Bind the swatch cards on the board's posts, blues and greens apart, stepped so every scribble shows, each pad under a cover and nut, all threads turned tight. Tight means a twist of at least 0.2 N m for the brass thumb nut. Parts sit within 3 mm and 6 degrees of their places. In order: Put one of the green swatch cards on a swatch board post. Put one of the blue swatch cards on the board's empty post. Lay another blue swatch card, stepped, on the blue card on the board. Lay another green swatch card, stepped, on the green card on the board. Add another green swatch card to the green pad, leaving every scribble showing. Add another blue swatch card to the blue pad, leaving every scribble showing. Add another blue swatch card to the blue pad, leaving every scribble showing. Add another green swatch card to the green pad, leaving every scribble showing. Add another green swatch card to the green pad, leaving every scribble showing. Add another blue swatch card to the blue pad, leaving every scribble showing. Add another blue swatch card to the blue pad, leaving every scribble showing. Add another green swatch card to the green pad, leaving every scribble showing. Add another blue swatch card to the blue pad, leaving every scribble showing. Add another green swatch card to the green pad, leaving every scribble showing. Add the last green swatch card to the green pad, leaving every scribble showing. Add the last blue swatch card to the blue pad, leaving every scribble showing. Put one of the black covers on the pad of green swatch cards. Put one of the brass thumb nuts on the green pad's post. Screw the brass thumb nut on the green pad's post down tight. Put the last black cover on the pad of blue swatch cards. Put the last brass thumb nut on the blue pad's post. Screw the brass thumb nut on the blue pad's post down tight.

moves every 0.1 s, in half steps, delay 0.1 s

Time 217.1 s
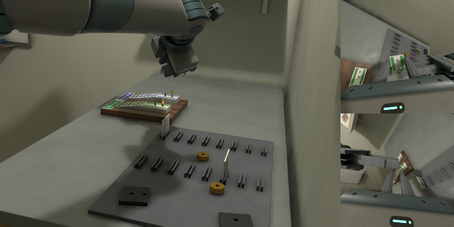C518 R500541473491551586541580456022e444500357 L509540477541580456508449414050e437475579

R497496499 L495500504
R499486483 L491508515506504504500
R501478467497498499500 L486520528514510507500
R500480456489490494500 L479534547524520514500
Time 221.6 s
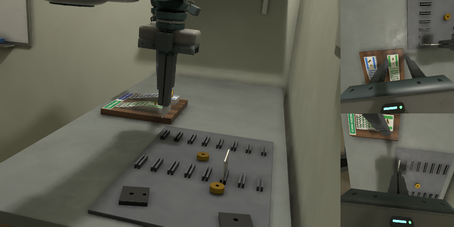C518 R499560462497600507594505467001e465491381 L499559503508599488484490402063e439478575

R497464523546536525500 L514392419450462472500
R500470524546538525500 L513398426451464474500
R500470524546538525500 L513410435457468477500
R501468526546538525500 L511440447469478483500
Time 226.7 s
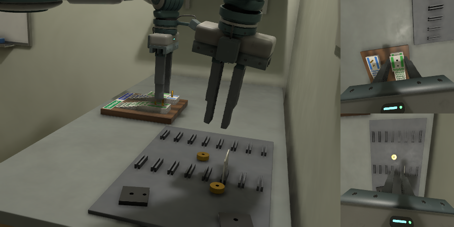C518 R525557415494599512593510465021e454493366 L498569509500600500474500403050e440483570

R513546475
R503532492494496496500
hold
hold
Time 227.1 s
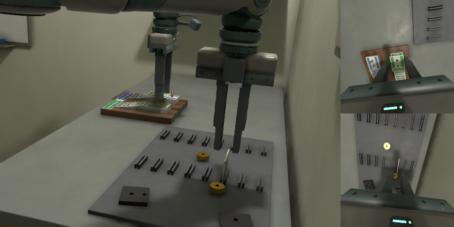C518 R529566409500600500596500472021e454494366 L498569509500600500474500403050e440483570

hold
hold
R496510502 L498504501
R496522502 L500508500
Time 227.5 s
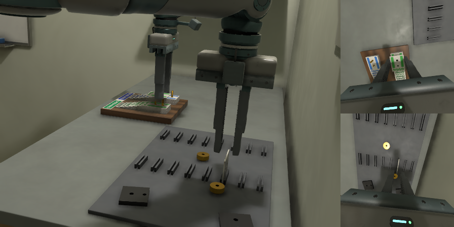C518 R529566409500600500596500473021e454495367 L498569509500600500474500403050e440483570

R496532502 L500512500
R496532502502500499500 L498510501
R496528502 L496512502
R496524502 L496516502e502510490
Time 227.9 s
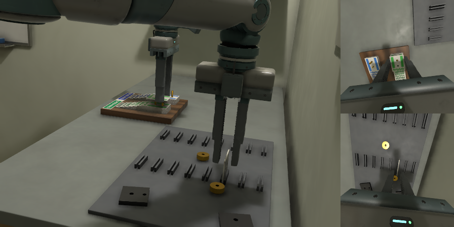C518 R529572409500600500596500473021e454496367 L498571509500600500474500403050e440484570

R496514502 L496520502
L496522502
hold
R498498501500500500478 L498506501500500500513
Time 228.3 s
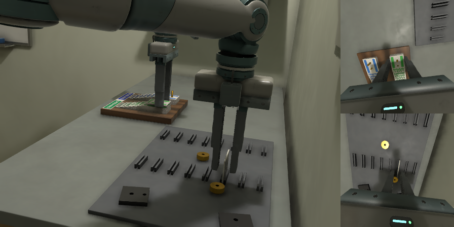C518 R529575409500600501596500473021e454498367 L498575509500600500474500403050e441485569

hold
hold
R496496502
R496492502 L496494502
R496474502 L496474502
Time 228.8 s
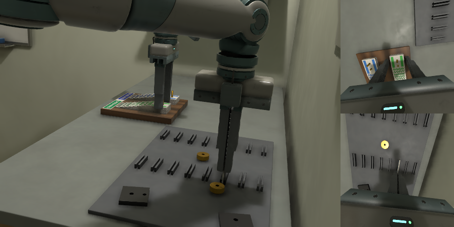C518 R529575409500600501596500473001e454498367 L498575509500600500474500403063e441486569

R497450503 L498448496497498497500
R490422513503504503500 L501418478485490491500
R484404529511508506500 L503400457474480485500
R470412560524518514500 L507390438462470480500
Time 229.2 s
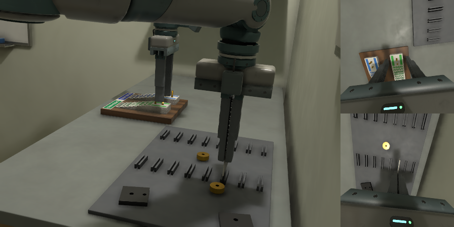C518 R529568409500600501596501472001e454496366 L498568507502600498476498403063e440482571

R458430587535528519500 L511390427456464476500
R449452606542534525500 L513392422451462474500e484466547
R446464614544536526500 L515392421451462474500e482468543
R445468617547536527500 L513398426454464475500e484470533
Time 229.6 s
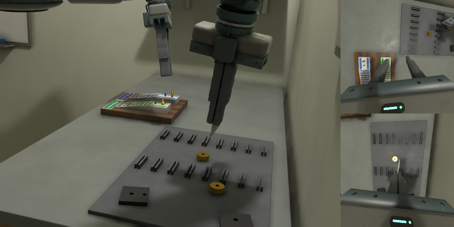C518 R522555422491598520590516460001e454493366 L501549495519595476494476403063e437474580

R445468618547538527500 L511410436457468477500e488476523
R447466618549538526500 L510442448469478483500
R449466617549538526500e481518482 L510472463480486489500
R451466616549538526500e478518479 L508492479
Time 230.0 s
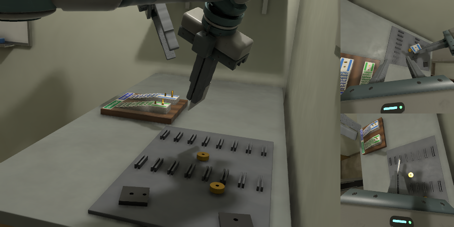C518 R513550443484586548575542449001e452496364 L503534483538583459508453412063e435468584

R453466615549538526500e478516479
R454466608546536525500e478520481
R459468595541532523500 L496498502
R468474576532526518500
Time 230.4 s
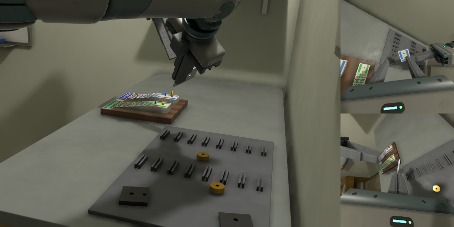C518 R506544463486566574554567450001e448499360 L505533480541580456509449414063e435469583

R476482554524520514500
R485488531514512507500
hold
hold
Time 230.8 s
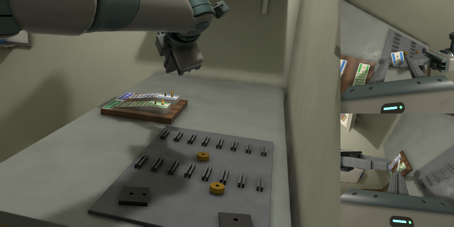C518 R501541473491552585541579455001e445501358 L505533481541580456509449414063e435469583

hold
L503508497
L511516491498500501500
L514524487
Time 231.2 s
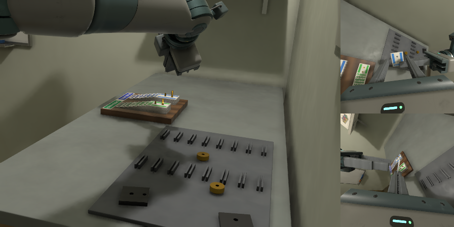C518 R501541474492551585541580456001e445501358 L505533480541580456509449414063e435469583

L514524487497498499500
L510522487
L509516490
L504510494500500500500
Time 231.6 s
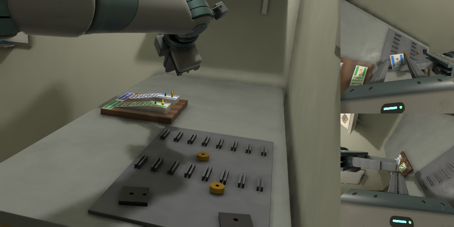C518 R501541474491551585541580456001e445501358 L508538478541580456509448415063e437473580

L499504498500500500482
hold
hold
hold
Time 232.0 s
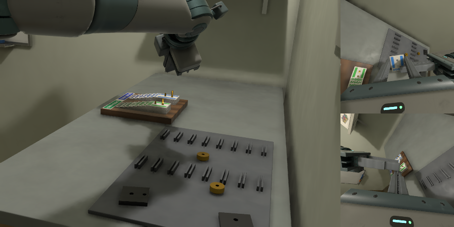C518 R501541474491552585541580456001e445501358 L509539477541580456510448415049e437474579

R497498503500500500520
L498498501500500500494
hold
hold
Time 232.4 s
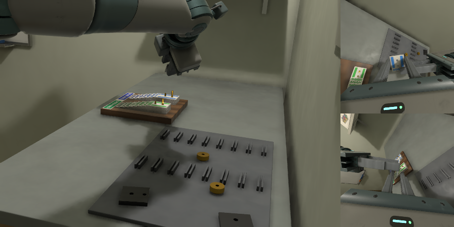C518 R501541474491551585541580456021e445501358 L509539477541580456509448415050e437474579

R497496497 L495500504
R498486481 L494508525506506504500
R500478461499498498500 L492520552514512507500
R498482431490492493500 L489536588525520513500
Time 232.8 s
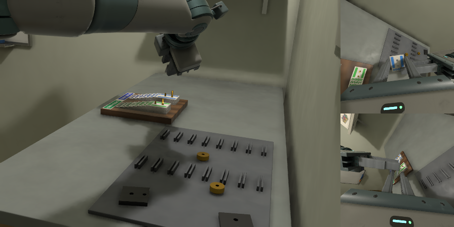C518 R501540473491551585541580456021e444501357 L509540478540581456509449414050e437474579

R491496406481486491500 L486548616534526518500
R483520387467484495500 L484558636540532522500
R474540378456488500540 L484560645542534525500
R473552374446500511540 L484562651544534524500
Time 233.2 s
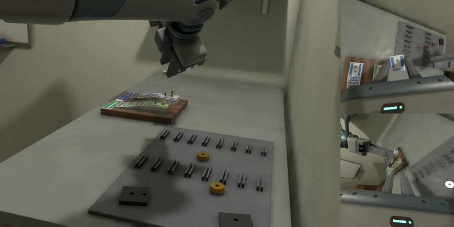C518 R500540458488560579547574451021e440498353 L507548496526591467500466406050e436476584

R473556370441514520538 L484560651544534524500
R473556370440526522500 L483558643543532523500
R474556367438532519500 L485556629538530520500
R474554367438536514500 L490554590528520514500
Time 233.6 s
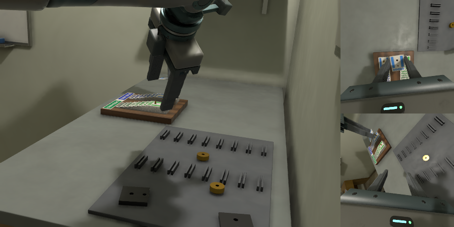C518 R496550435485581556537558427068e435495350 L505559522507599488483489402050e436480586

R476552366440540507500 L494548551516512506500
R476552368441542500500 L496534519
R479550369445542494500
R482552381451534489500
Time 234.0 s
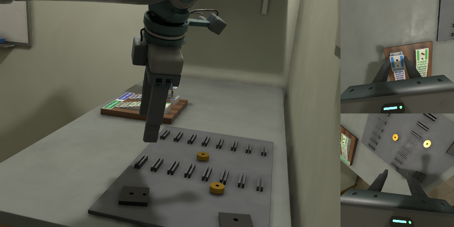C518 R492560411489596527514528405068e428493345 L504568534500600500474500403050e437484585

R483554398459524486500 L498498501500500500500
R489554431473512488500
R493548464484504494500 L498498501
R497530488
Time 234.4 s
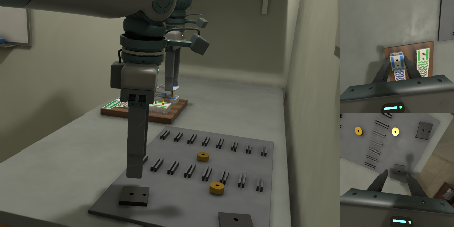C518 R489569393499600503498503400068e421492341 L504569534500600500474500404050e437484584

R497514499497498499500
hold
hold
hold
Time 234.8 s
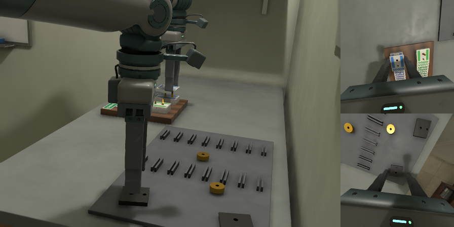C518 R489574391500600500498500400068e421493341 L504569534500600500474500404050e437484584

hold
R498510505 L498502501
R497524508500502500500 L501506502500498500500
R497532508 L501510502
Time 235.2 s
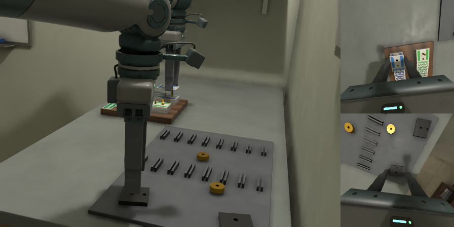C518 R489574391500600500498500400068e421493341 L504569534500600500474500404050e437484584

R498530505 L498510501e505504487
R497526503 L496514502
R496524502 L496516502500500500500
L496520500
